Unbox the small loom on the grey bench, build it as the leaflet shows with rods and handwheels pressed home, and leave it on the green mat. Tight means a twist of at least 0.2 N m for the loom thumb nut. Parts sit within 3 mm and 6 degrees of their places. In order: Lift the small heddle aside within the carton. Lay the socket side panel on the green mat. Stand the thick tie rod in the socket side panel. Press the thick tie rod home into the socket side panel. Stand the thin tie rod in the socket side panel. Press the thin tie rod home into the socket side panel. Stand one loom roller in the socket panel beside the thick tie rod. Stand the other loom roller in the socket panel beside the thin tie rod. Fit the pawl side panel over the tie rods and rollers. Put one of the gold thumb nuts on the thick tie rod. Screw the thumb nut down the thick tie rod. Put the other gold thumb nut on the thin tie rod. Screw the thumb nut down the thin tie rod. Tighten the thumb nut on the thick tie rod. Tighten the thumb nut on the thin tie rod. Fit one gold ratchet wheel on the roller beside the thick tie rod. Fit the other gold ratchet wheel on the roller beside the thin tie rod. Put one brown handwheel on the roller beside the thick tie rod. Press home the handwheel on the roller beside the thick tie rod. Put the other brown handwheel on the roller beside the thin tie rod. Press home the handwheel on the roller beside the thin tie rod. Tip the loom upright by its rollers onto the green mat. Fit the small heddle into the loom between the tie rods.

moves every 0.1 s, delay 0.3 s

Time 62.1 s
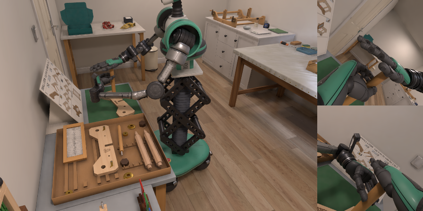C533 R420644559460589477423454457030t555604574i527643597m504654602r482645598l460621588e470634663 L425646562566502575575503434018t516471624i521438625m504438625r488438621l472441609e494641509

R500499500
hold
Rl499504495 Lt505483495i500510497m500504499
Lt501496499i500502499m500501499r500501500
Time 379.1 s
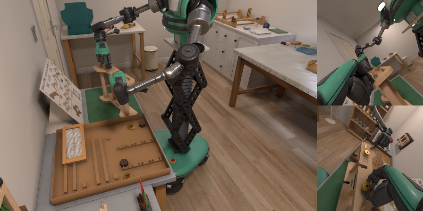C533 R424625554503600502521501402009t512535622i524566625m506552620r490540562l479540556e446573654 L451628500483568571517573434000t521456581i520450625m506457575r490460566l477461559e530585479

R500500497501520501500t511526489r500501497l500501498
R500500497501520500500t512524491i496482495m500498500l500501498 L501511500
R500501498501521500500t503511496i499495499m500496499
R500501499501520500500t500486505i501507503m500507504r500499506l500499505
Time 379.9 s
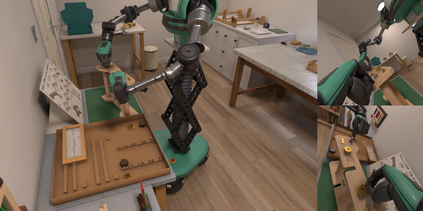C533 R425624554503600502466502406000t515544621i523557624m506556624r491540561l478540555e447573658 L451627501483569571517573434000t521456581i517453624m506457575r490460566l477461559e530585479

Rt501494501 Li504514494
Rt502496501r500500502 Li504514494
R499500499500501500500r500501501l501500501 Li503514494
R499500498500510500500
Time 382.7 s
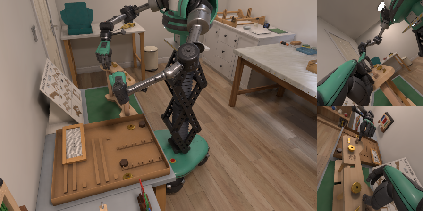C533 R425624554503600502492502400034t515522624i524571626m506571625r491540566l479539560e446572657 L451627500483569571517573434000t521456581i517453624m506457575r490460566l477461559e530585479

R499500498500479500500e497498487
R499500498500479499500 Li504516493
R498500498500485499500
hold
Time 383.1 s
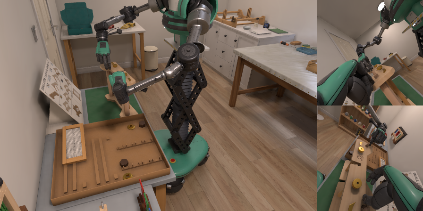C533 R425625554502600502521501402034t515522624i524571626m506571625r491540566l479539560e446573653 L451627500483569571517573433000t521456581i517453624m506457575r490460566l477461559e530585479

R499501499 Li504515493
R499501499500500500500
R499501499 Li504516493
hold
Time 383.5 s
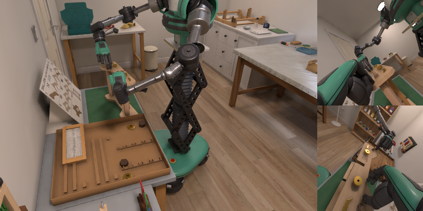C533 R424624554503600502534501406034t515522624i524571626m506571625r491540566l479539560e445573650 L451628500483569571517573434000t521456581i517452624m506457575r490460566l477461559e530585479

hold
Li504516493
hold
R499497499
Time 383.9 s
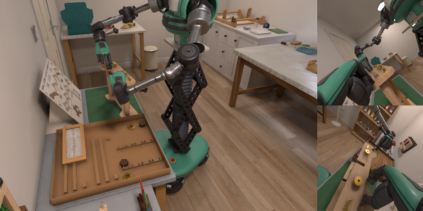C533 R424625554503600502534501406034t515522624i524571626m506571625r491540566l479539560e445573650 L451628500483569571517573434000t521456581i517452624m506457575r490460566l477461559e530585479

R499493499
R501490499500505500500
R503490500500511500500
R506494501501516501500
R508498502501518501500
R510500502500518500500
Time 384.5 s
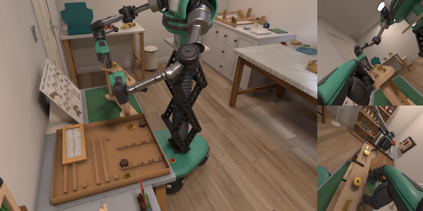C533 R425622554503600502530501405034t515522624i524571626m506571625r491540566l479539560e445572653 L451628500483569571517573434000t521456581i517452624m506457575r490460566l477461559e530585479

R511501502500518500500
R510500501500518500500e502496513 Li504515493
R510500501500516500500e501495510
R508502501500511500500
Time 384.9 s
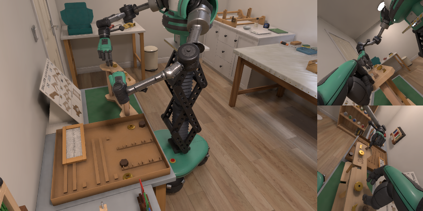C533 R429620556502600501506501400034t515522624i524571626m506571625r491540566l479539560e446571660 L451628500483569571517573434000t521456581i517452624m506457575r490460566l477461559e530585479

R506506501501506500500
Li504516492
R500502499 Li504517492
Li504516493
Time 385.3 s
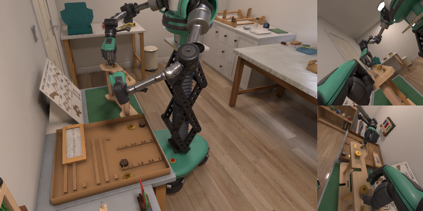C533 R433621557502600501486501401034t515522624i524571626m506571625r491540566l479539560e447570663 L451628500483569571517573434000t521456581i517452625m506457575r490460566l477461559e530585479

Li503515493
Li504516493
R498502499500503500500 Li505518492
R498505499500508500500
R498508499500512500500 Li504517492
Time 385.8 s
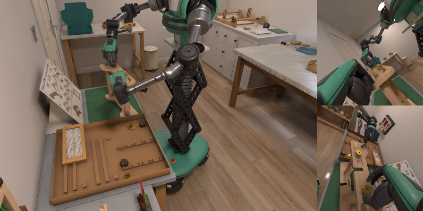C533 R433622557502600502485502401034t515522624i524571626m506571625r491540566l479539560e447570663 L451628500483569571517573434000t521456581i517451625m506457575r490460566l477461559e530585479

R499508499500512500500
R499506499500509500500
R499503499 Li504517492
Li505518492
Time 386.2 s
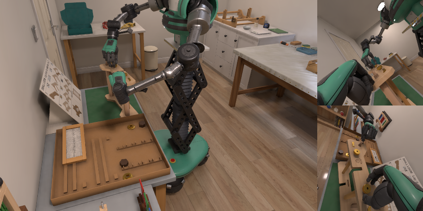C533 R433623557502600501474502403034t515522624i524571626m506571625r491540566l479539560e447572663 L451628500483569571517573434000t521456581i517452624m506457575r490460566l477461559e530585479

hold
Rt500501500i500498500 Li504517492
Rt500506500i500493500m500494500 Li504516493
R498501499501500500500t500511500i500492500m500489500
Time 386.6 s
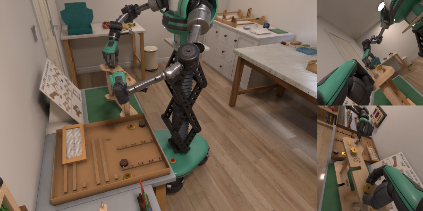C533 R433624557502600501469501405034t515522624i524571626m506571625r491540566l479539560e448572663 L451628500483569571517573434000t521456581i517452624m506457575r490460566l477461559e530585479

Rt500507499i500497499m500497499l500500499
Rt501516495i499492497m500495497r499500498l500500498 Li504515493
R499501499500505500500t503527489i498486495m500490495r500500497l500500497
R499500498500512500500t502520493i498488497m500492497r500500497
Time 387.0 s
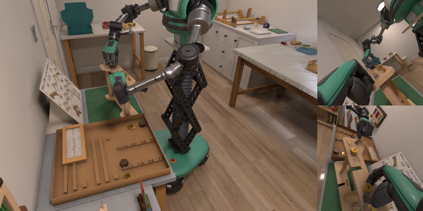C533 R433624557502600501469502405022t515528625i524566626m506564625r491540566l479539560e448572663 L451627500483569571517573434000t521456581i517453624m506457575r490460566l477461559e530585479

R499500498500517500500t502520493i498487496m500491497r500500497l501500498
R499500498501519500500t503519493r500500497l501501498
R499500498501519500500t505521493i498487496m499490496r500500497l500500498
R499500498501519501500t508524491i497486496m499488495r500500497l500500498
